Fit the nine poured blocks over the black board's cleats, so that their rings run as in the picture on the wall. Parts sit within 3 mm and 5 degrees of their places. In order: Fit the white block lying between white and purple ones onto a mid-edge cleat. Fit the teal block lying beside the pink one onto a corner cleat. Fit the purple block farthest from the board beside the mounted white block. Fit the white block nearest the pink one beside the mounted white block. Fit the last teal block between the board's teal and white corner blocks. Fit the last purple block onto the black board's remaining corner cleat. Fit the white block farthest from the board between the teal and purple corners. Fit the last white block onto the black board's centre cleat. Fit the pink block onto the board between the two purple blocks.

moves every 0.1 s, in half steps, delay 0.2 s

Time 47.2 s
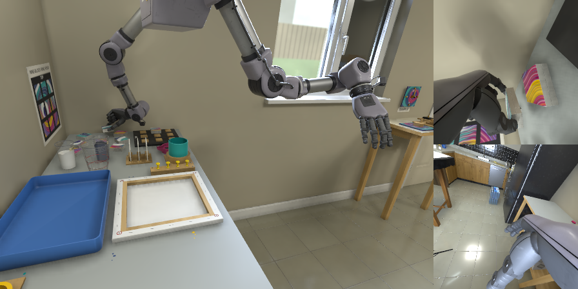C523 R630558422530595502493505400096t515488623i526605624m505606625r484606622l460602603e538521429 L357605547437558448569511429032t514486624i523421626m505456565r488459557l473461553e384508517

L551490485500460500500
L551492485498462499500m500499499r500498499l500499499
L553494486498462499500
L553496484498460499500
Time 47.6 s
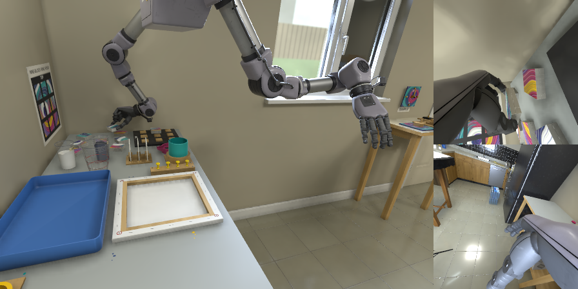C523 R630558422530595502493505400096t515488623i526605624m505606625r484606622l460602603e538521429 L368602543454558433586511450033t514486624i523421626m505455563r488458556l472460551e385509523

L553498484498460499500
L553498484498460499500
L556500483500460500500
L556500483499460502500
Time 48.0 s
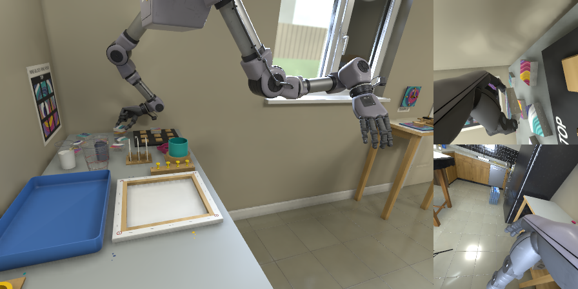C523 R630558422530595502493505400096t515488623i526605624m505606625r484606622l460602603e538521429 L380602539474558423596510475033t514486624i523421626m505455563r488457555l472460550e387510530

L554502482497460501500
L554504482498460499500
L552504482500460500500
L552506482500462500500
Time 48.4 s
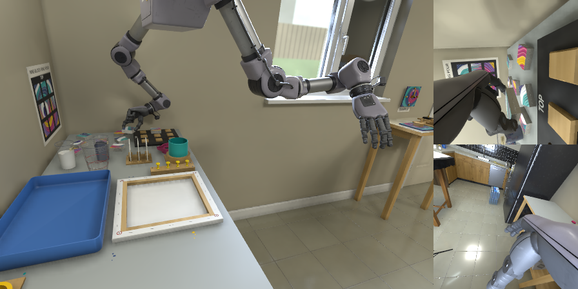C523 R630558422530595502493505400096t515488623i526605624m505606625r484606622l460602603e538521429 L392602535496557418599511503033t514486624i523421626m505455563r488457555l472460550e389510535

L551508483500462500500
L545510483499464502500
L538512485500468500500
L530514488500476500500
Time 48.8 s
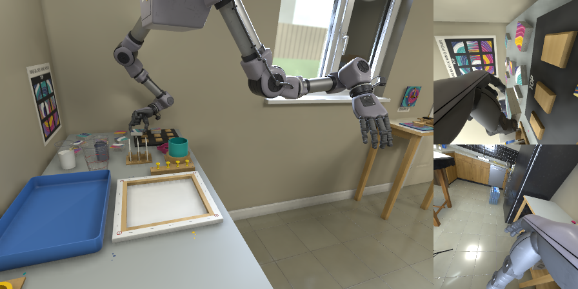C523 R630558422530595502493505400096t515488623i526605624m505606625r484606622l460602603e538521429 L403604531517558420595511529033t514486624i523421626m505455563r488457555l472460550e391510539

L522514493500484500500
L512508496500490500500
hold
hold
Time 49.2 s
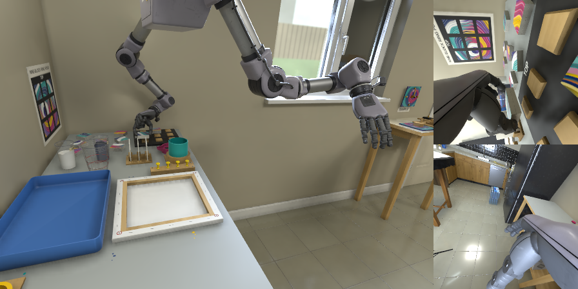C523 R630558422530595502493505400096t515488623i526605624m505606625r484606622l460602603e538521429 L409606529528557423591511541033t514486624i523421626m505455563r488457555l472460550e393512539

hold
hold
L501512503
L503522503500498500500
L506526502
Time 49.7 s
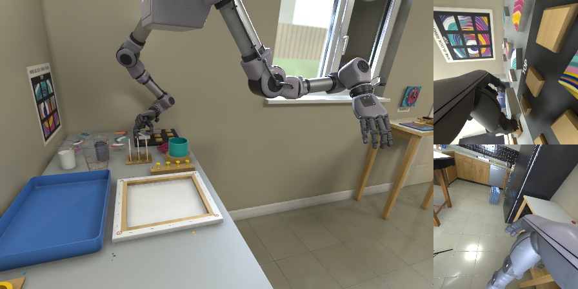C523 R630558422530595502493505400096t515488623i526605624m505606625r484606622l460602603e538521429 L408607530528558423590511541033t514486624i523421626m505455563r488457555l472460550e393512539

L502522501
L499518502500500500500t504485498
L500512500
L500506500
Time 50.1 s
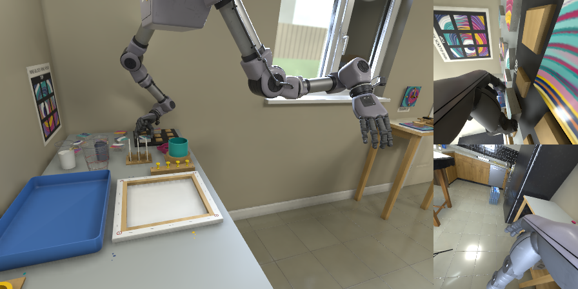C523 R630558422530595502493505400096t515488623i526605624m505606625r484606622l460602603e538521429 L409612530529557423590511542033t515486624i523421626m505455563r488457555l472460550e398516538

L500502500
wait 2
L500502500t501493499i499508499
L500504500t500501500i500501500
L500502500i500499500
Lt501500500
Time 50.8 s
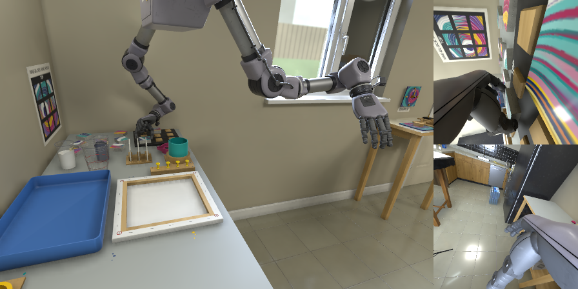C523 R630558422530595502493505400096t515488623i526605624m505606625r484606622l460602603e538521429 L409612530529557423590511542034t514487624i523421626m505455563r488457555l472460550e399517538

L500494500t501500500i500499500
L500490500t500501500i500499500
L496482499t500505500i500495500m500500501
L491474495t500506500i501494500m500501505r500502504l500501504
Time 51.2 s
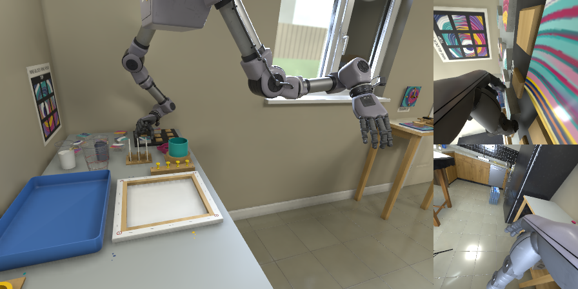C523 R630558422530595502493505400096t515488623i526605624m505606625r484606622l460602603e538521429 L409611530529557423590511542037t515488624i524419626m505455563r488457555l472460550e398516538

L478466485500504500500m500501506r500503506l500501505
L460462476500508500500i500498500m500500506r500501506l500501505
L438466461498512499500m500500506r500501506l500501504
L423472451498514499500m500501505r500501505l500501504
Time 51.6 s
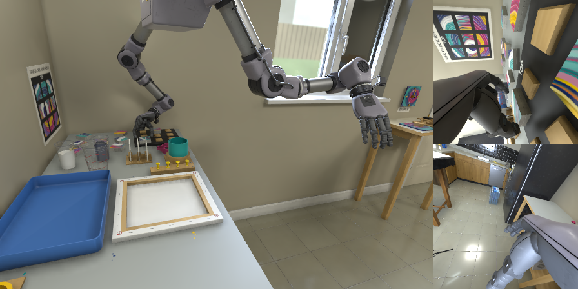C523 R630558422530595502493505400096t515488623i526605624m505606625r484606622l460602603e538521429 L405605527526558423591511540045t515494624i524413626m505456568r489459561l473461555e390510538

L416480446498514499500m500501504l500501503
L416486446498514499500
L416490446500514500500
L413494443500514500500
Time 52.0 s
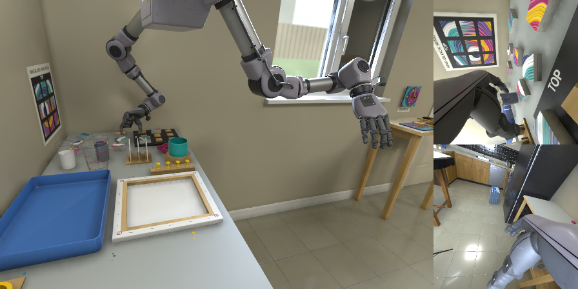C523 R630558422530595502493505400096t515488623i526605624m505606625r484606622l460602603e538521429 L390601518520557420594511532045t515494624i524413626m505456574r489460565l473462559e381502532

L412498445500514500500
L412500445500514500500
L414502445500516500500
L415504443502516501500
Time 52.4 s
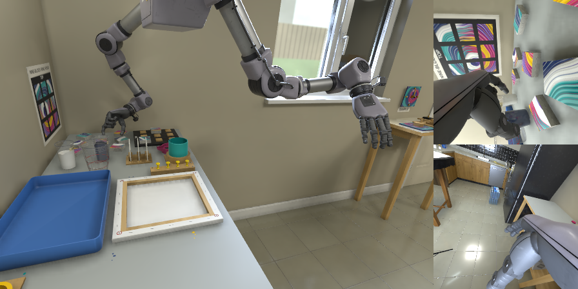C523 R630558422530595502493505400096t515488623i526605624m505606625r484606622l460602603e538521429 L369600506511557418597511521045t515494624i524413626m505456574r489460566l473462559e376498522

L413508443502516501500
L417510444502516501500
L423512449500514500500
L434514455500514500500
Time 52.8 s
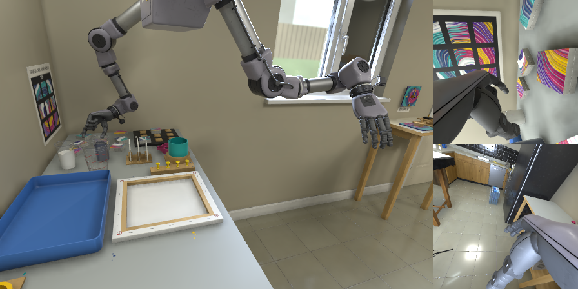C523 R630558422530595502493505400096t515488623i526605624m505606625r484606622l460602603e538521429 L351601495502557418599511510045t515494624i524413626m505456574r489460566l473462559e375497511

L452518469502510501500
L467518479502508501500
L483512489
hold
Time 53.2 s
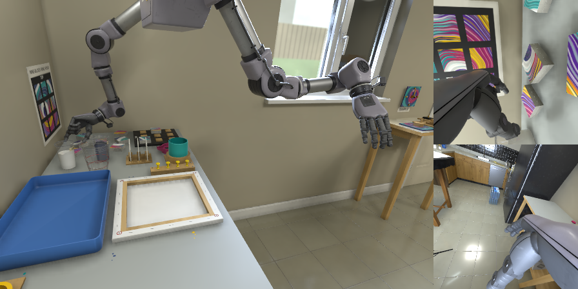C523 R630558422530595502493505400096t515488623i526605624m505606625r484606622l460602603e538521429 L341604488497557418599510504045t515494624i524413626m505456574r489460566l473462559e378500505

hold
hold
L503518499
L503534497
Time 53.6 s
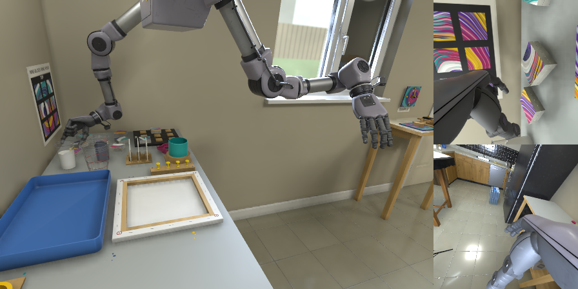C523 R630558422530595502493505400096t515488623i526605624m505606625r484606622l460602603e538521429 L339605487496557418599511502045t515494624i524413626m505456574r489460566l473462559e378500505

L505542498
L503536499501500503500
L499530502
L500520500
